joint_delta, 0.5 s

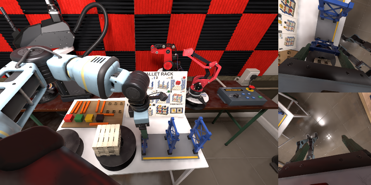R joints 110 87 -66 127 -78 107 -138, 338 -409 313, 0 -1 -100, 0 -100 1, 110. L joints 121 43 -101 122 89 -75 17, 422 139 203, 7 -12 -99, -88 -47 -1, 87. Torso joints 434. Base. Head 27 40. Camera 175 38 604, 68 35 -64, 45 -89 0

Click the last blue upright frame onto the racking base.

L492501496500490505500490
